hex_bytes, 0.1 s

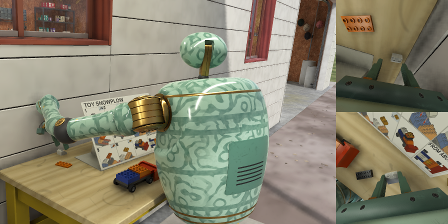R 28 493 1401, -32 94 -8, -25 -1 97, 31. L -443 540 1366, 19 94 28, -83 0 56, 52. Base. Camera 590, 2 25 97, 100 -8 0

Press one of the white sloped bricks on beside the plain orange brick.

8DA71283683680B749D58800800800800800800871800800800
